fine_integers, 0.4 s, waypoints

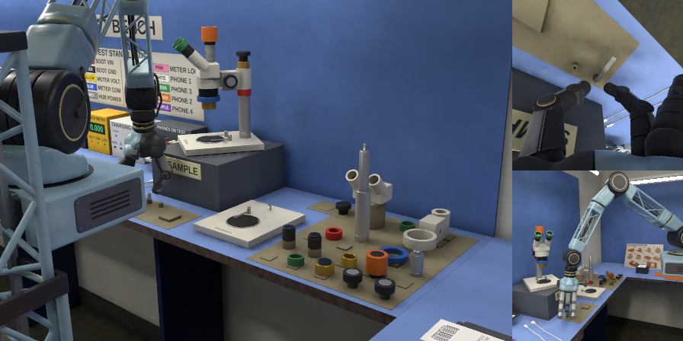R 657 378 52, 9 10 -99, -43 90 5, 22, tips 0 -24 175, 30 125 157, 0 21 178, -30 124 157. Base. Camera -526 -855 599, 78 56 -29, 58 -82 -2
65703,37845,5238,-6575,29563,1143,2201,0,-2428,17522,3034,12456,15713,0,2103,17775,-3034,12412,15736,0,0,0

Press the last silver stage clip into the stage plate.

65676,37809,4126,-6588,29538,1148,2190,0,-2400,17518,3034,12482,15725,0,2074,17767,-3034,12374,15775,-1,0,-1
